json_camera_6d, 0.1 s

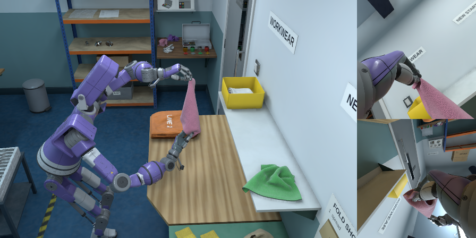R 77 84 1780, 70 -63 -33, -7 -52 85, 0, tips 14 43 125, 22 53 126, 4 52 127, -13 47 121. L 56 -213 1661, 86 40 30, -50 63 59, 0, tips 12 -44 124, 22 -51 126, 2 -52 128, -12 -47 122. Base. Camera 2141, 1 -83 -56
{"right": {"position": [0.077, 0.084, 1.780], "rotation": [0.712, 0.572, 0.407, -0.070, -0.520, 0.851], "gripper": 0.000, "thumb": [0.014, 0.043, 0.125], "index": [0.022, 0.053, 0.126], "middle": [0.004, 0.052, 0.127], "ring": [-0.013, 0.047, 0.121]}, "left": {"position": [0.056, -0.213, 1.661], "rotation": [-0.045, 0.659, -0.750, -0.504, 0.634, 0.587], "gripper": 0.000, "thumb": [0.012, -0.044, 0.124], "index": [0.022, -0.051, 0.126], "middle": [0.002, -0.052, 0.128], "ring": [-0.012, -0.047, 0.122]}, "base": [0.000, 0.000, 0.000]}

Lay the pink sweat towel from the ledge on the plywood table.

{"right": {"position": [0.077, 0.084, 1.776], "rotation": [0.678, 0.566, 0.469, -0.096, -0.564, 0.820], "gripper": 0.000, "thumb": [0.021, 0.089, 0.099], "index": [0.019, 0.026, 0.112], "middle": [0.006, 0.035, 0.117], "ring": [-0.013, 0.047, 0.121]}, "left": {"position": [0.055, -0.212, 1.667], "rotation": [-0.052, 0.654, -0.755, -0.502, 0.636, 0.586], "gripper": 0.000, "thumb": [0.021, -0.082, 0.099], "index": [0.019, -0.026, 0.112], "middle": [0.005, -0.035, 0.117], "ring": [-0.012, -0.046, 0.122]}, "base": [0.000, 0.000, 0.000]}
